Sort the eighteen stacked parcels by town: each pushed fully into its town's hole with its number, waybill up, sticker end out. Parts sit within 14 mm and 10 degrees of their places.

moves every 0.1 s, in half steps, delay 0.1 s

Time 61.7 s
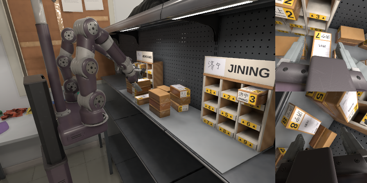C518 R498575507544574552496444583091e445487434 L498556539573560534542500409079e396488505

R445552475438454448500
R460554479441460455500
R486552480457478473500
R507544484476494490500
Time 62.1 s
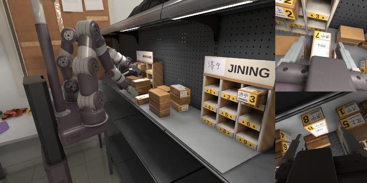C518 R488587503558574534456493589091e445489444 L498556539573560534542500409079e396488505

R510526488490500500500
hold
R499498496500502500500
L498498498
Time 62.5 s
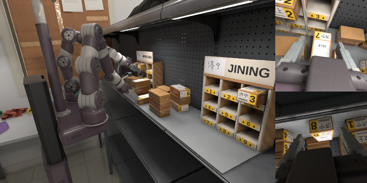C518 R490592501559575529455500589091e446490448 L498556539573560534542500409079e396488505

hold
hold
hold
L502500498
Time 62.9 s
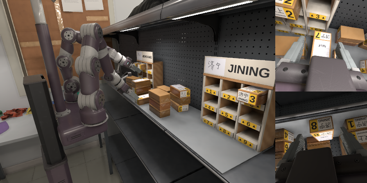C518 R490592501559575529456501590091e446490448 L498556539573560534542500409079e396488505

R502498500
hold
hold
hold
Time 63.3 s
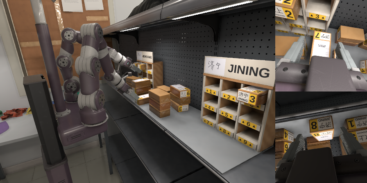C518 R490592501559575529456500590091e446490448 L498556539573560534542500409079e397488505

R503510504
R510520510e510514521 L500498498
R520528513500498500500e515520528
R527534514e520524531 Le500500500
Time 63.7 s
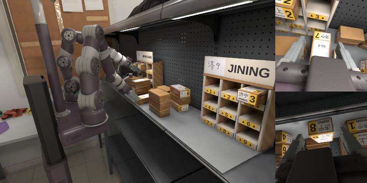C518 R492596503559575529455501589091e448493452 L498556539573560534542500409079e397488505

R527534514
R524532510
R516522507502500500500
R511514504
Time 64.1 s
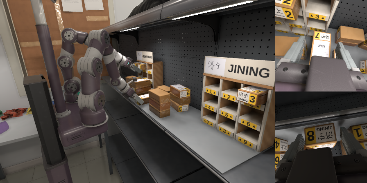C518 R498603506559575529455500589091e452498459 L498556539573560534542500409079e397488505

R504506501
hold
hold
hold
hold
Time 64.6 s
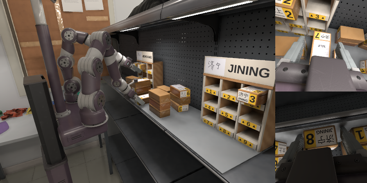C518 R499604506559575530455500589091e453499460 L498556539573560534542500409079e397488505

R498498500500500500479
hold
hold
hold
hold
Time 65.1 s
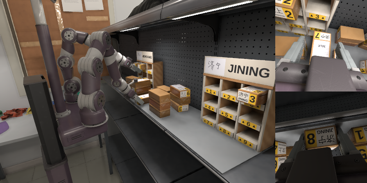C518 R499604506559575530455500589073e453499460 L498556539573560534542500409079e397488505

R500498498500500500496
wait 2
R500476500
R502450502502500500500
R517428491508502497500
R534410476515504491500
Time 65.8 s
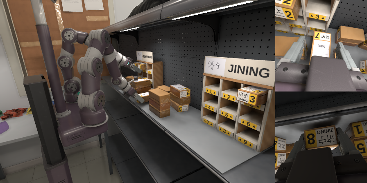C518 R499597506559575531455499589073e451494452 L498556539573560534542500409079e397488505

R546396460519506491500
R552392448516506489500
R559394441514506487500
R566400438514508487500
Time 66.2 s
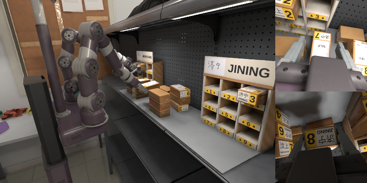C518 R510575497565566537458491590073e444488431 L498556539573560534542500409079e397488505

R572416427510512488500
R580434411502516489500
R582458400497518492500
R583478392493520495500
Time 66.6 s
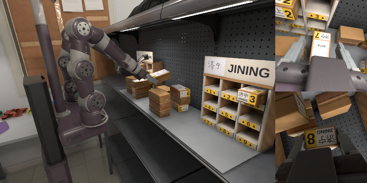C518 R526558480572559535465488593073e438487424 L498556538573560534542500409079e397488505

R576494385487520496500
R566506379486520498500
R549526374485518507500
R528544371486514513500
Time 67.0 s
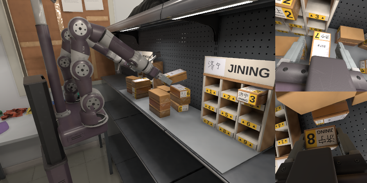C518 R542558455577561520477496597073e442487426 L498556539573560534542500409079e397488505

R509560377489512516500
R497572379491508520500
R495582389496504523500
R498588397500502524500
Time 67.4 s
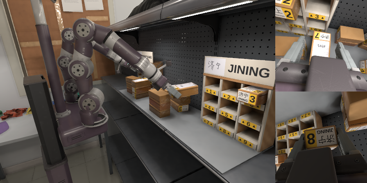C518 R544571429569572512483501599073e451489424 L498556538573560534542500409079e397488505

R512584405501498518500
R523574409502492514500
R531558411503486506500
R539544410504484499500
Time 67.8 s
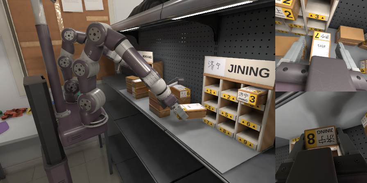C518 R548588409558580516478496598073e468496414 L499556538573560534542500409079e397488505

R549530410501480492500
R553520418498478488500
R552514446496482489500
R545508478496486490500
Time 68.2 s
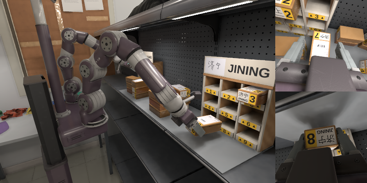C518 R559594390559577525463497593073e480506402 L499556538573560534542500409079e397488505

R526502498497492492500
hold
R498496502
hold
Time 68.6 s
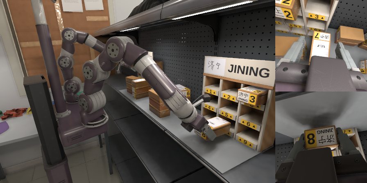C518 R564595389560575527459501591073e483508401 L499556539573560534542500409079e397488505

R500500500
R509500503500498500500
R517498507498496498500
R524498512
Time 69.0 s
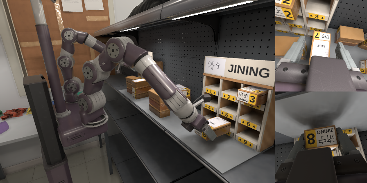C518 R566595390560575527458501591073e484509401 L499556538573560534542500409079e397488505

R529496515
R538496520
R545498523
R549498524
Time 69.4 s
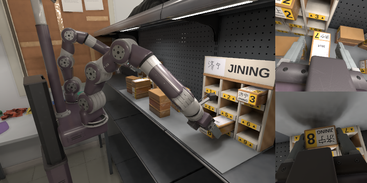C518 R574595393560575527457502590073e489511402 L498556538573560534542500409079e397488505

R549496524
R545498523
R538502518
R526500512
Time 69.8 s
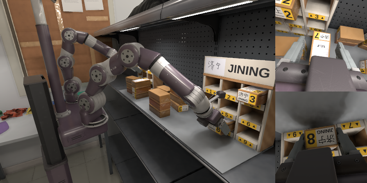C518 R584596398560575527457502590073e495516404 L499556538573560534542500409079e397488505

R514498510
R505496505
hold
hold
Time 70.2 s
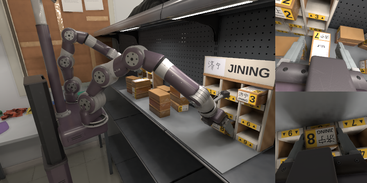C518 R588596400560575527457502590073e497517404 L499556538573560534542500409079e397488505

hold
hold
hold
R494496501
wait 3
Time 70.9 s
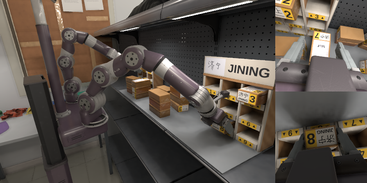C518 R587596400560575527457502590073e497517404 L499556538573560534542500409079e397488505

R498496500500500500518
hold
hold
R496498501
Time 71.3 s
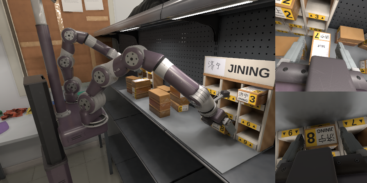C518 R587596400560575527457502590091e497517404 L499556538573560534542500409079e397488505

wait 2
R476496492 L501492508502510498512
R456496483 L509486515505522495500
R441494478500502500500 L506478525509536494500
R440484480502502500500 L501474530511550496500
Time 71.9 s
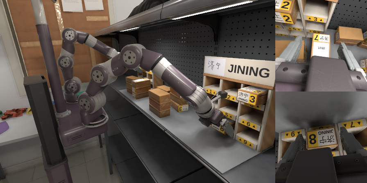C518 R582596397560575527458502591091e492513403 L500554540577557527531502405091e397488507

R458450503507502493500 L492478534514560500500
R478418534512500486500 L481484534515568504500
R485420578516492489500 L467494534512570510500
R481440615521482494500 L456506536511568514500
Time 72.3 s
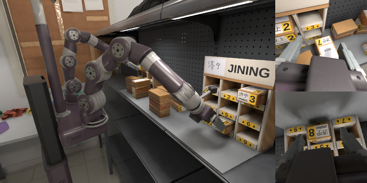C518 R574584400566569531458499591091e483505407 L498550547582557495485512402091e401489515

R472460631522474498500 L451520545510564521500
R462468632522470500500 L449528556508560525500
R451466628523466502500 L445534568507556529500
R438462624522464500500 L443540579507554531500
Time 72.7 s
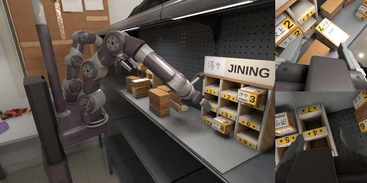C518 R568576427558562552442486581091e478501414 L487554558561571465441512420091e410495532

R427462618520462499500 L445546581507546529500
R420464613516458497500 L456548573507538527500
R414466610513452496500 L486540545505526515500
R409468607515446493500 L515530518503512504500
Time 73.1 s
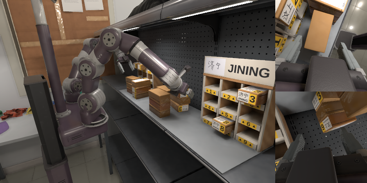C518 R552568452541554574422479559091e472498420 L477564575532582453417500444091e419508548

R406464604517444491500 L520516501
R407458597520446488500
R405450594524448488500
R402444592526448487500 L498496498500500500500
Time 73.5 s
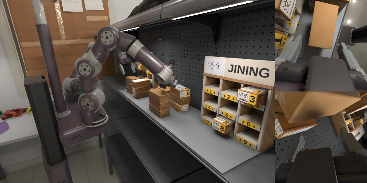C518 R533561474513541590405480523091e469496424 L480567576530583453415500447091e421510549

R399440587530446487500 L498498498
R400440578532446486500
R402440566532448488500
R410442552533454490500
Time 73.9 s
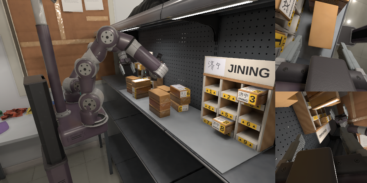C518 R512549493480522595402490482091e468496429 L480567576530583452415500447091e421510549

R429454535527466491500
R453470520519476495500
R475484508512486498500
hold
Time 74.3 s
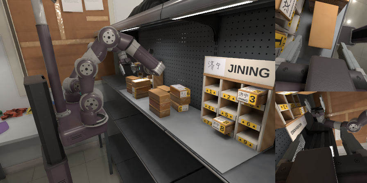C518 R499540500460508591409500460091e468497432 L479567576530583452415500447091e421510549

hold
hold
hold
hold
hold
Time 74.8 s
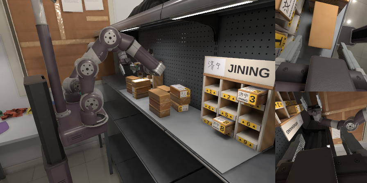C518 R499540500459507591409501459091e468497432 L480567576530583452415500447091e421510549

L498496498
R499498496
hold
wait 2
L502510489
